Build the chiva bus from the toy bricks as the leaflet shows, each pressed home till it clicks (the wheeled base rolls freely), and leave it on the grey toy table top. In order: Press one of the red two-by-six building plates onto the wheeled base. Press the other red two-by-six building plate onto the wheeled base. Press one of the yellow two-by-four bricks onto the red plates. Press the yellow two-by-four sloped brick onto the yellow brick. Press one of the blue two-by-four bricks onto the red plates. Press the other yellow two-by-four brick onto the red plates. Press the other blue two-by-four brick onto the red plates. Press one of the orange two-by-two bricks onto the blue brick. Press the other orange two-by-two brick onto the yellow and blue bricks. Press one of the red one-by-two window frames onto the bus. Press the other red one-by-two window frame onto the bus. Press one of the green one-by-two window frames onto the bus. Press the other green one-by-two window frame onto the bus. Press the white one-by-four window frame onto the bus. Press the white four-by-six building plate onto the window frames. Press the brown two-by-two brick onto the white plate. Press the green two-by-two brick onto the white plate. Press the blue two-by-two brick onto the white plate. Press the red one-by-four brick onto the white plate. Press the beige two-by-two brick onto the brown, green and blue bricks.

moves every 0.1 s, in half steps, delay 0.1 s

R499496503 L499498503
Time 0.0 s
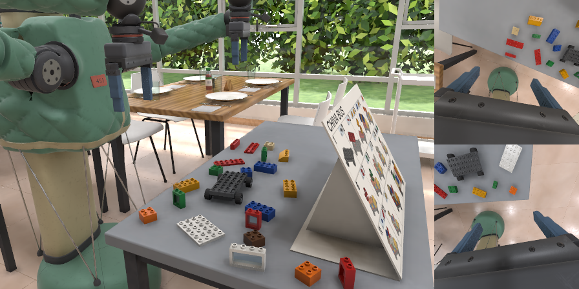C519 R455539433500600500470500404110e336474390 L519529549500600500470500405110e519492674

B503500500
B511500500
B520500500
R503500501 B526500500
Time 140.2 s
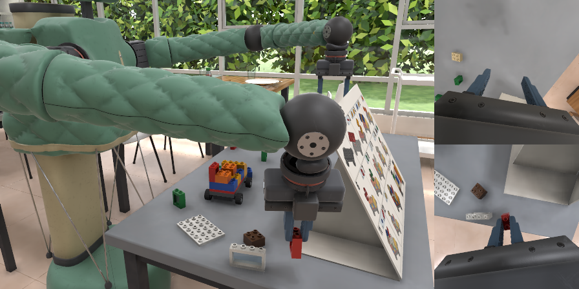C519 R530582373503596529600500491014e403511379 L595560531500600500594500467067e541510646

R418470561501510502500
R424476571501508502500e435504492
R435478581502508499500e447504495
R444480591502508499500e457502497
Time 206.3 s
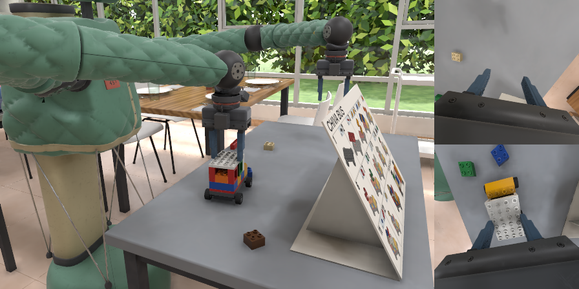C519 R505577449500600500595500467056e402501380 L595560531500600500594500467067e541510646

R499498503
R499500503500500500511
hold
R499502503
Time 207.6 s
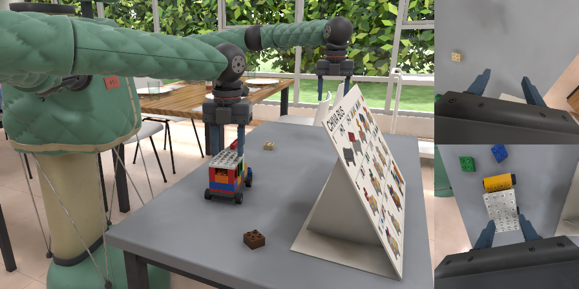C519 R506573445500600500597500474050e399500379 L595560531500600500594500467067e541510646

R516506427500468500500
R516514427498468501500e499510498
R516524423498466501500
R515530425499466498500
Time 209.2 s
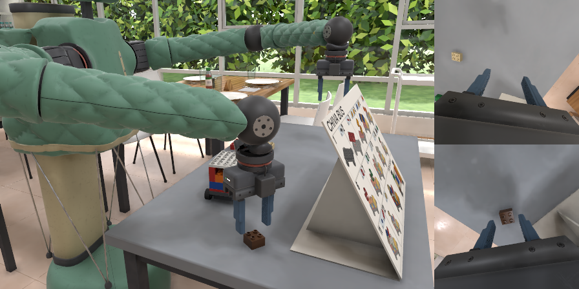C519 R517594396500600501588500547050e394511377 L595560530500600500594500467067e541510646

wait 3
R499502503
R501508502
R501514502
R500518500
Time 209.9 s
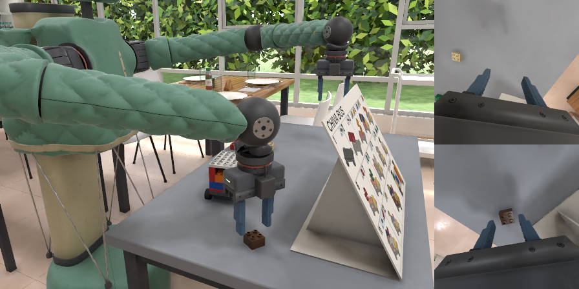C519 R517595396500600500588500547050e394512377 L595560530500600500594500467067e541510646

R498520501
R499518503
R499510503
R499504503
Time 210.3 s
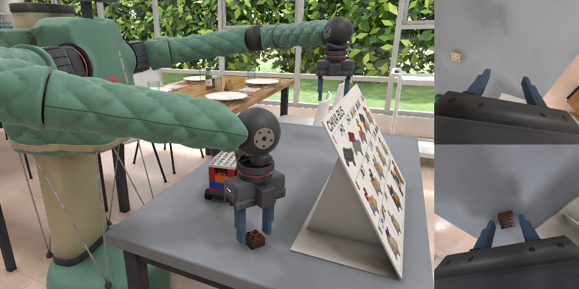C519 R517599396500600501588500547050e395513377 L595560530500600500594500467067e541510646

Re517496503
R496498502498502501470
R498494501
hold
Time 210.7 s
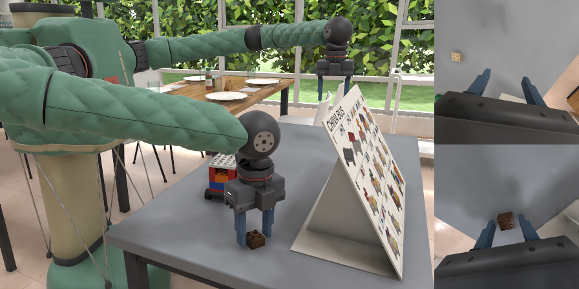C519 R517600396500600500588500547044e396512377 L595560530500600500594500467067e541510646

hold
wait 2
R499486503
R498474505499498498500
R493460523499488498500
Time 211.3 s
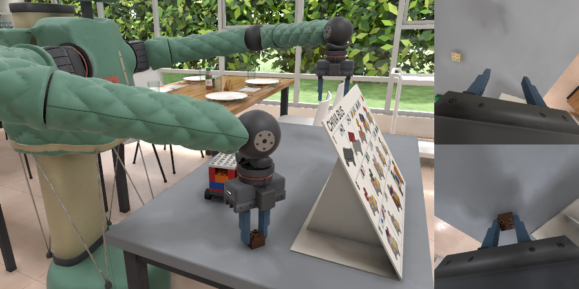C519 R517600396500600500589500546030e396512377 L595560530500600500594500467067e541510646

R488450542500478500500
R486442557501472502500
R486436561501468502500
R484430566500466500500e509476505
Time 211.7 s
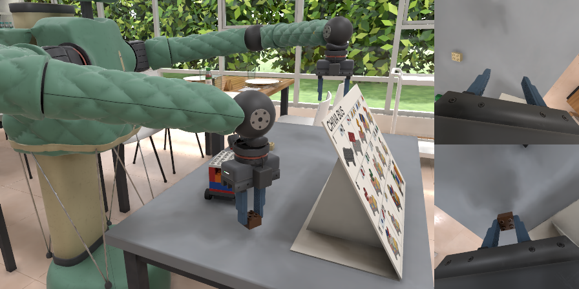C519 R516591403500600500582500557030e394510377 L595560531500600500594500467067e541510646

R483430569500464500500
R482428574500462500500
R481438576501464502500
R481452581501464502500
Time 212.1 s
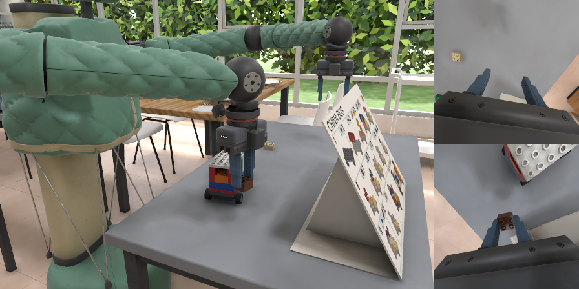C519 R512577417500600499564500577030e393505377 L595560531500600500594500467067e541510646

R479468581500464500500e525486506
R481484574502468499500e525488506
R485494564502472499500e527490507
R487504550501478502500
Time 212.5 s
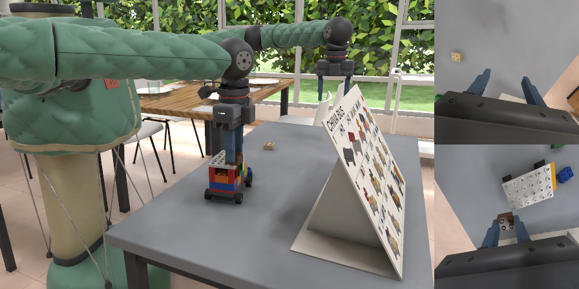C519 R509570433500600499543500590030e395502378 L595560530500600500594500467067e541510646

R491508535500486500500
R494506520
R497500508500498500500
hold
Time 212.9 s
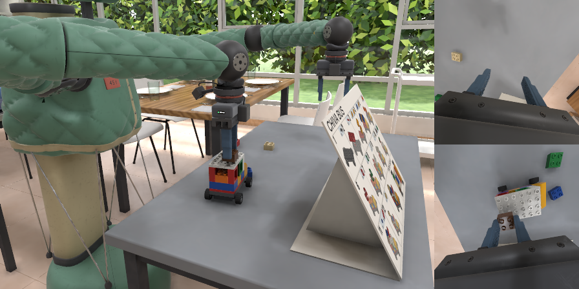C519 R507572440500600500533500594030e397502379 L595560530500600500594500467067e541510646

hold
R499496503
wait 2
R497498503
R495502502
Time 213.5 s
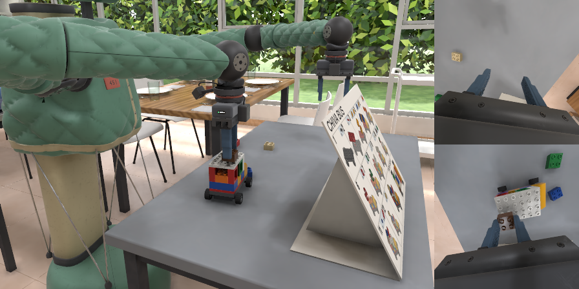C519 R507572440500600500533500595030e397502379 L595560530500600500594500467067e541510646

R495504502
R496502502
R499502503
R499504503
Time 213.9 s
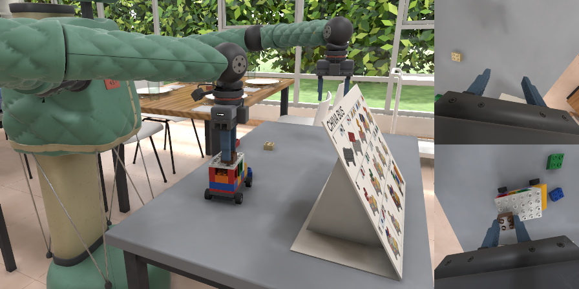C519 R506573440500600500533500595030e397502378 L595560530500600500594500467067e541510646

R501502502
R501500502
R501504502
R499508503
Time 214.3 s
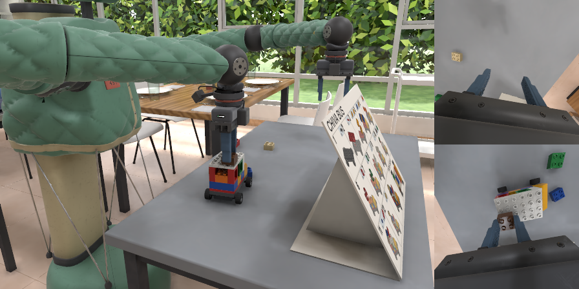C519 R506574440500600500533500595030e397503378 L595560531500600500594500467067e541510646

R498512501
R498516501
hold
hold
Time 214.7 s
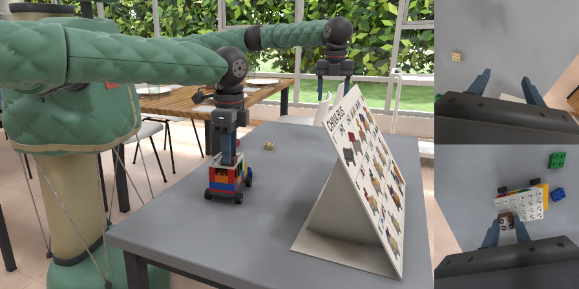C519 R506575440500600500533500595030e397503378 L595560531500600500594500467067e541510646

R498508501
R498506501
R499502503
R499500503
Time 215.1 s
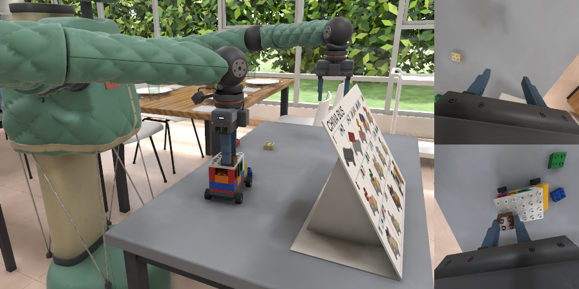C519 R506575440500600500533500595030e397503378 L595560530500600500594500467067e541510645

hold
hold
R499500503500502500512
hold
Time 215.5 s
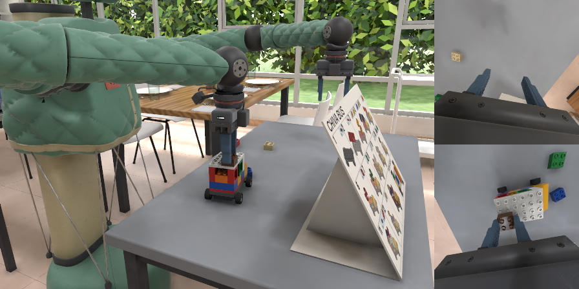C519 R506575440500600500533500595030e397503378 L595560530500600500594500467067e541510646

hold
R498498501
hold
hold
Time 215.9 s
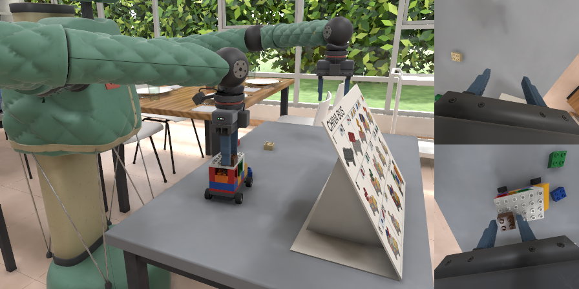C519 R507575440500600500533500594042e398503378 L595560530500600500594500467067e541510646

hold
hold
R499490503
R499480503
R499468503
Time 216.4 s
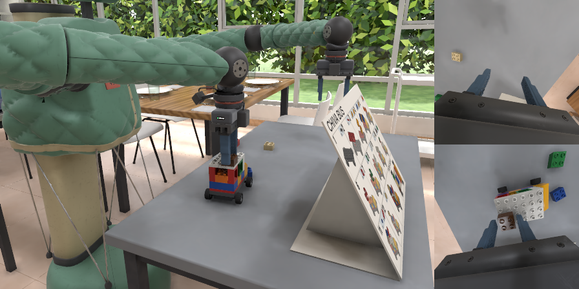C519 R506575440500600500533500594042e397503378 L595560530500600500594500467067e541510646

R497462508499500498508
R492468532499502498500e518484507
R486480561500504500500e531478510
R482488582501506502500
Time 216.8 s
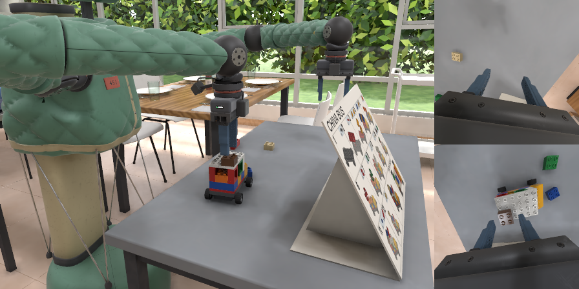C519 R506569442501600500534500594050e397501379 L595560530500600500594500467067e541510646

R481492590500508500500
R482502591500508500500
R480514592500508500500
R481530585500508500500e561494519
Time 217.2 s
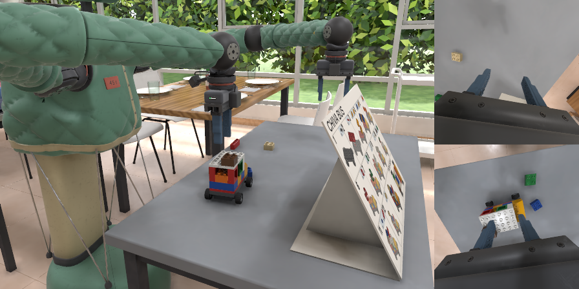C519 R502568460500600500539500592050e405497381 L595560531500600500594500467067e541510646

R481548581500510500500e563500518
R484564568500510500500e562514516
R485574559502508499500e560524517
R488572547502506499500e552526514
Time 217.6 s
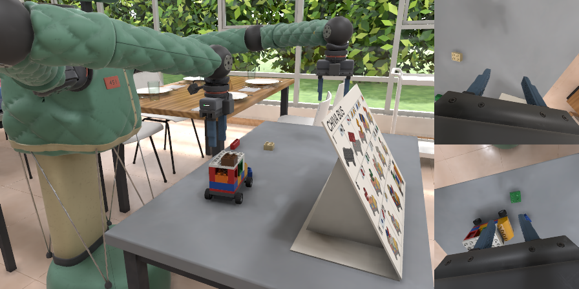C519 R499577476500600499545501589050e416497385 L595560531500600500594500467067e541510646

R492560536500506500500e547524512
R493548527500506500500e541522513
R496534519
R497516512
